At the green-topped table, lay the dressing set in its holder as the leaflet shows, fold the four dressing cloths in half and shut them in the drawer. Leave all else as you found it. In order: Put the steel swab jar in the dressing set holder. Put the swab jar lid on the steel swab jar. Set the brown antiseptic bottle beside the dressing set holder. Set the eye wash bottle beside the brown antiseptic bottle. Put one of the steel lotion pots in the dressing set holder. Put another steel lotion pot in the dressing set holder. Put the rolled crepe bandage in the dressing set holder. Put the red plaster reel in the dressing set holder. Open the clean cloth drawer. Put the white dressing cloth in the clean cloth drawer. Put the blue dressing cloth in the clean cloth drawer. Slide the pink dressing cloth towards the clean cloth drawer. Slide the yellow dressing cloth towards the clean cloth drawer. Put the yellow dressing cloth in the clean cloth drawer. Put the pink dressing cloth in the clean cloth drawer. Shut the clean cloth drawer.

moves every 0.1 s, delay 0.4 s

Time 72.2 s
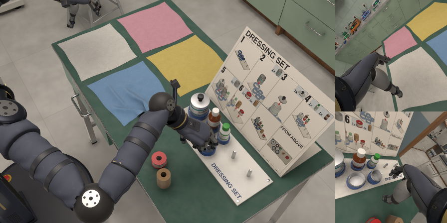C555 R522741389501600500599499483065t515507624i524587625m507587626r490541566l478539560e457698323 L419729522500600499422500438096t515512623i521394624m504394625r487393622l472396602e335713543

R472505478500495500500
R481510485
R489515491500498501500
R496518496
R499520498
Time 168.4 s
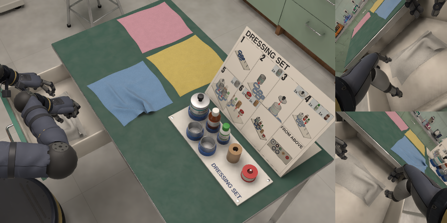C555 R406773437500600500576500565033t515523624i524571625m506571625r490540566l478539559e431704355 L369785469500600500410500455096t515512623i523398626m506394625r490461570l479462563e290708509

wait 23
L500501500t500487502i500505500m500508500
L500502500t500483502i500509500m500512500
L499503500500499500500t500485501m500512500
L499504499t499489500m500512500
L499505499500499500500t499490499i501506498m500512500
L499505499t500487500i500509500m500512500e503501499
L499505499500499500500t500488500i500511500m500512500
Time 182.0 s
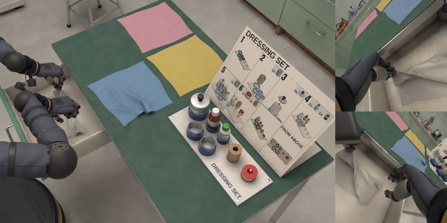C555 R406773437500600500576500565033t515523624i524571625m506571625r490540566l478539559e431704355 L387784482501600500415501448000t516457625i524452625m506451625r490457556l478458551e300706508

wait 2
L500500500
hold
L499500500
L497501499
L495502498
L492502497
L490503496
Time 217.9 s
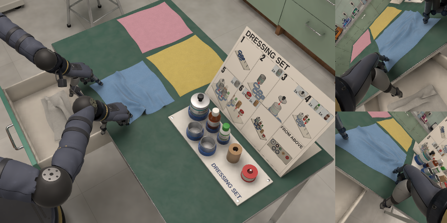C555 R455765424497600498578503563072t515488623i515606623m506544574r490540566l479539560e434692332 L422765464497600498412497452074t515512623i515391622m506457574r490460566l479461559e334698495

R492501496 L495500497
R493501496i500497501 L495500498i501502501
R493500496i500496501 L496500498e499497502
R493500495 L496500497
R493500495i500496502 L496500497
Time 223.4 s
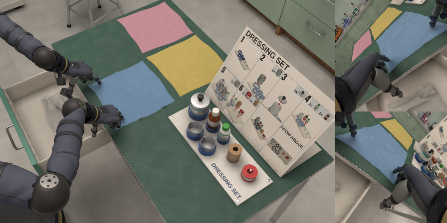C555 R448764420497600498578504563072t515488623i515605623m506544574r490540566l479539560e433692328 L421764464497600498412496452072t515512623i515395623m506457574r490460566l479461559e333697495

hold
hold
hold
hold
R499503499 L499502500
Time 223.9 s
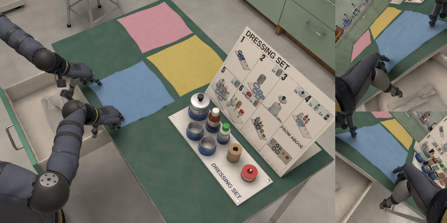C555 R448765421498600499578503563072t515488623i515605623m506544574r490540566l479539560e433692329 L421765464498600499412497452072t515512623i515394624m506457574r490460566l479461559e334697495

R498503499i501499500 L498502499
R497503498i501497501 L497502498
R496503497i502495502 L496502498
R495502497i502493503 L495502497i501503501
R494502497i502490503 L494501497
R495502496i501489503 L494501497i501505501
R495502496i500490503 L495501497i500506501
R495503496i500490503 L495501497i500507502
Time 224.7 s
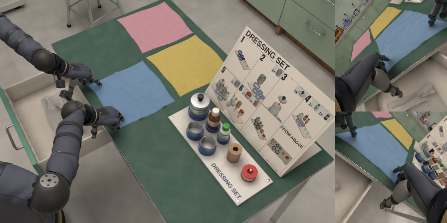C555 R447765420498600499578502563073t515488623i515608622m506544574r490540566l479539560e433692328 L421765463498600499412497452073t515512623i515392623m506457574r490460566l479461559e333698495

R494503496i500489503 L495501497i500508503
R494503495 L495501497i500510503
R494503495i500489502 L495501497i500512503
R494503496 L495502497i500513503
R494503496 L495502497i500512503
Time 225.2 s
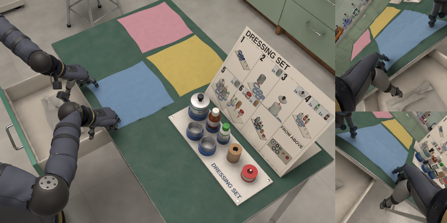C555 R445765419498600499578502563071t515488623i516604624m506544574r490540566l479539560e433692327 L418765462498600499412497452072t515512623i515394623m506457574r490460566l479461559e332698496

R494504495 L495502497
R494504495 L494502496
R495503496 Li501509502
R496503497 L497503498
hold
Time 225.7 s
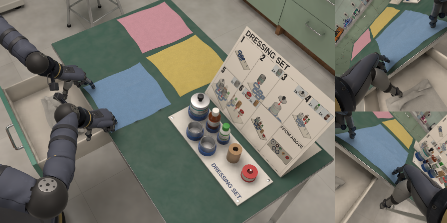C555 R443765418498600499578502563068t515488623i515599625m506544574r490540566l479539560e432692325 L416765460498600499412498452070t515512623i515399624m506457574r490460566l479461559e331698497

hold
hold
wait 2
Li502509502
hold
hold
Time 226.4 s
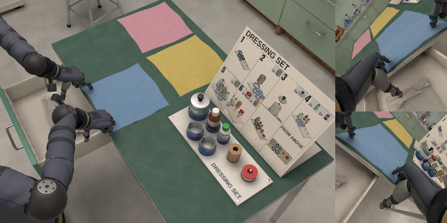C555 R441765417498600499578502563069t515488623i515600625m506544574r490540566l479539560e432692324 L415765460498600499412498452069t515512623i515400625m506457574r490460566l479461559e331698497

Ri501492502 L498503498
hold
hold
hold
hold
hold
hold
hold
hold
Li501509502
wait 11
Li500509502
R498504498 L498503498
R497504497 L497503498
R495503496 L496503497i501509502
R494503496 L494503496
R494503496 L493503496
R493503495i500492502 L493503496
R493504495 L493503496e500498501
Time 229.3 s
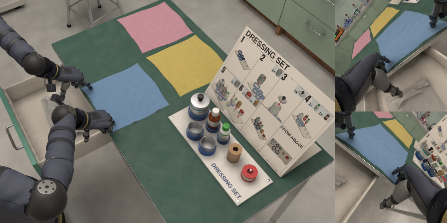C555 R441765416498600499578502563069t515488623i516600625m506544574r490540566l479539560e432692324 L414765459498600499412498452069t515512623i515400625m506457574r490460566l479461559e331698497

R494504495 L493503495
R493504495 L493503495
R493503495 L493503495i501509502
R493503495 L492503496
R493504495i501492501 L493503496
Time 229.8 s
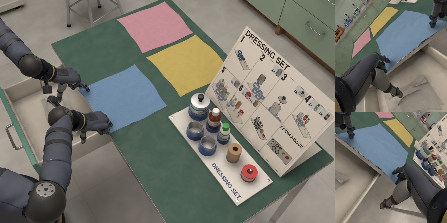C555 R439765415498600499578502563069t515488623i515601625m506544574r490540566l479539560e432692323 L411765457498600499412498452069t515512623i515400625m506457574r490460566l479461559e330698497

R493504495 L493503495
R493503495i501493501 L493503495
R494503495 L493503496
R495503496i500491502 L494503497
L496503497
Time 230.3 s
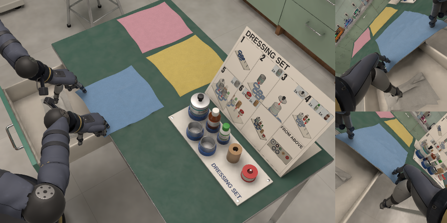C555 R436765413498600499578502563069t515488623i515600625m506544574r490540566l479539560e431693321 L408765455498600499412498452069t515512623i516400625m506457574r490460566l479461559e329699498

Ri500489503
R498503498 Li500499500
Ri501491502 Li499489497
Li499488497
Ri501494501 L500499500i499490497
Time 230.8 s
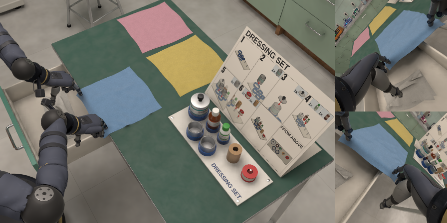C555 R434765412498600499578502563069t515488623i515601625m506544574r490540566l479539560e431693320 L406766454497600499412497452066t515512623i516407627m506457574r490460566l479461559e328699498

Li500492498
Li500492497
Li500492497
Li500491496
Li500490496
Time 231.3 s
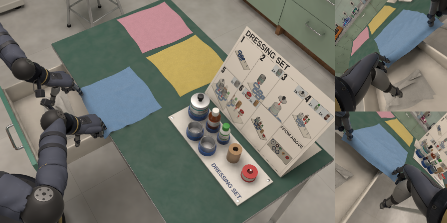C555 R434765412498600499578502563068t515488623i516598626m506544574r490540566l479539560e431693320 L406766453497600498412496452069t515512623i515400625m506457574r490460566l479461559e328699498

Li500489495
Li500488495
Li500487495
Li500486494
Li500486494
Li500486494
Ri500493501 Li500486494
hold
Li501485493
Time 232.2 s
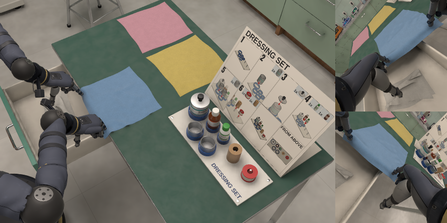C555 R434765412498600499578502563068t515488623i516598626m506544574r490540566l479539560e431693320 L405766453497600498412496452070t515512623i515398625m506457574r490460566l479461559e328699498

Ri500504499
Ri499512498 Li501485493
Ri499513497 Li501484493
Ri500508498
Ri500509497
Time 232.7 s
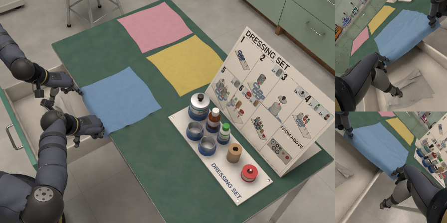C555 R434766411497600498578503563065t515488623i516592627m506544574r490540566l479539560e431693320 L405766453497600498412496452071t515512623i515396624m506457574r490460566l479461559e328699498

Ri500510497
Ri500511496 Li501484492
Ri500512496
Ri500512495
Ri501513495
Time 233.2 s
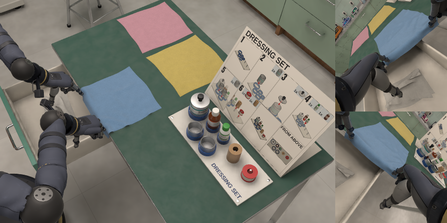C555 R433766411497600498578504563069t515488623i515599626m506544574r490540566l479539560e431693320 L405766453497600498412496452071t515512623i515395624m506457574r490460566l479461559e328699498

Li500501501
Ri501515494 Li499508504
Ri501516493 Li499510504
Rt500508502i500506498 Lt500492501i499511504
R503499502501501498500t500517502i500492500 L501499500500500499500t500483502i500516504
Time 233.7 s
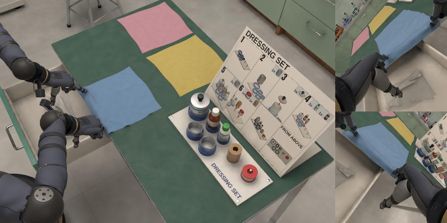C555 R433766411497600498578504563069t515488623i515600626m506544574r490540566l479539560e431693320 L406766454497600499412497452077t515512623i516384619m506457574r490460566l479461559e329699498

R503496502502501496500i500491500 L500497500501500497500t500484501i500521503
R501494501504500494500t500512500i500490499 L499495500503500493500t500487500
R498493500507500492500t500509499i500490499 L499493499505500490500t500489500i500511500
R498496499508500490500t500510500i500488500 L499497499507500488500i500510500e497505500
R500499500505500493500i500492501m500500499r500500499e496508494 L499501499507500487500t500493500i500502500
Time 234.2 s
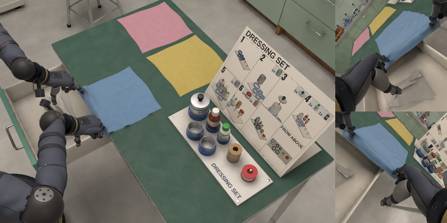C555 R434765411499600499578501562056t515499625i515596626m506544574r490540566l479539560e431693320 L406765454498600499412498452058t515501624i515401625m506457574r490460566l479461559e328699498

Rt500502500i500497500m500499500r500499500 L500502499504500491500t501485499i501510500m500500498r500499498l500500499
Rt500503500i500495500m500499500r500500499 Lt500499500i500502500m499500500r499500500l500500501
Rt501514498i501485498m500500498r500500498l500500498 Lt500491499i501513498m500500498r500500499l500500499
Rt500500499i500498500m500501500r500501500l501500500 Lt499506500i499499499m500500501r500500501l500500501
Rt500498500i500504500r500500501 Li499498500
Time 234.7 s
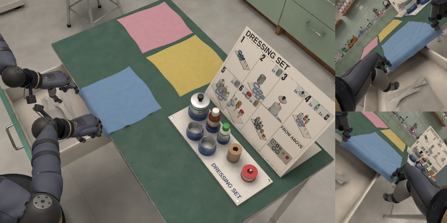C555 R434763412512599509577485562034t515514625i515581626m506544574r490540566l479539560e429696317 L406763454518598509414520453035t515487624i515418626m506457574r490460566l479461559e326701499

Ri499508501l500500501 Li499494501
Rm500500501
R500498498t500493500i500507500
R501495495500500501500i500506500 L500500500
R503489491499500502500
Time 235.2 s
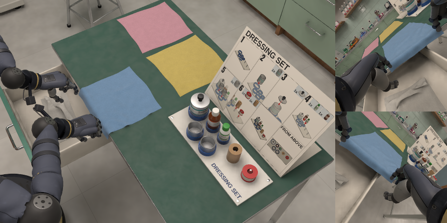C555 R434763412512599509577485562030t515516624i516577625m506544574r490540566l479539559e429696317 L407763454519598510414521453030t515485624i515422625m506457574r490460566l478461560e326702499

R506482486498500503500
R508477481497500504500
R509473478497500504500
R509472477497500504500
R509474479496500504500
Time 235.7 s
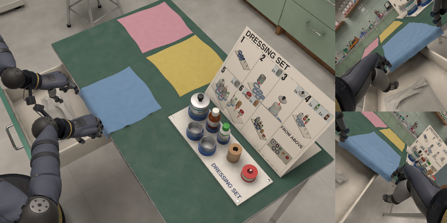C555 R435760409510599508578488562040t515509624i515585626m506544574r490540566l478539560e429694314 L407764454519598510414521453032t515486624i515421626m506457574r490460566l478461560e326702499

R508479483497500504500
R505485488498500503500
R503491493
hold
hold
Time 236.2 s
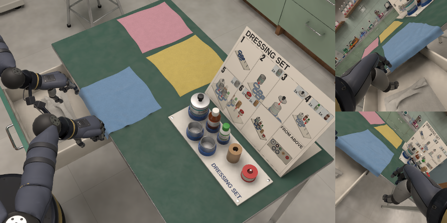C555 R440746398502600502578497562041t515509624i515585626m506544574r490540566l478539560e424684302 L407764454519598510414521453032t515486624i515421626m506457574r490460566l478461560e326702499

hold
hold
R498500501501500501500
R496501502502501503500
R493502505504503506500
R490503507507505508500
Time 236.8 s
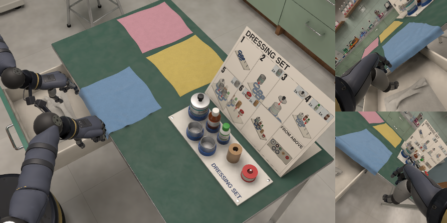C555 R441743395500600501578499562041t515509624i515585626m506544574r490540566l478539560e422682299 L407764454519598510414521453032t515486624i515421626m506457574r490460566l478461560e326702499

R487503509509506510500
R485503511510507513500
R482502512511509516500e500500499
R480501514512511518500e501497500
R478499515514512520500
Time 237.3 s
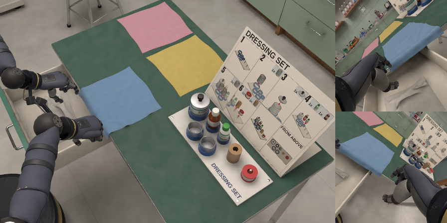C555 R437744398491599509581503558041t515509624i515585626m506544574r490540566l478539560e422683299 L407764454519598510414521453032t515486624i515421626m506457574r490460566l478461560e326702499

R476498516515514523500
R476496516515516527500
R476493517515517530500
R478491517515518532500e499502500
R479488517514520535500
